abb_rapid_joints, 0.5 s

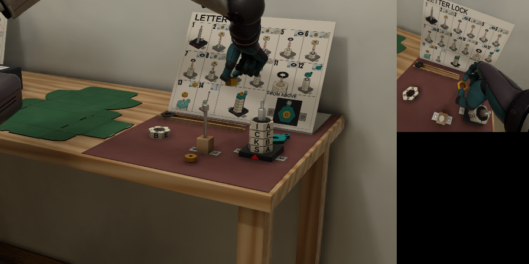R joints 58 62 -52 68 88 85 -81, 258 -554 155, 19 33 -93, 87 -50 0, 12, tips 17 27 107, 18 65 108, 6 45 63, -10 43 56, -22 42 51. Torso joints 745. Base. Camera -1031 -537 465, 95 4 -32, 5 -100 1
MoveAbsJ [58.5,62.2,-51.6,68.4,87.9,85.5,-80.9], vmax, fine, tool0;
g_MoveTo 12.5;
Set_thumb [17.2,27.4,107.3];
Set_index [18.1,64.6,108.3];
Set_middle [6.2,45.1,62.5];
Set_ring [-9.8,42.6,56.0];
Set_little [-22.1,42.1,50.7];
Set_torso [745.0];
Set_base [0.0,0.0,0.0];

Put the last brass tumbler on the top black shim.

MoveAbsJ [76.4,72.5,-48.7,40.6,86.7,93.9,-76.7], vmax, fine, tool0;
g_MoveTo 0.0;
Set_thumb [17.7,36.9,102.7];
Set_index [19.6,54.3,102.7];
Set_middle [6.2,44.9,63.1];
Set_ring [-9.9,42.8,55.9];
Set_little [-21.6,41.4,50.9];
Set_base [0.1,0.1,0.0];
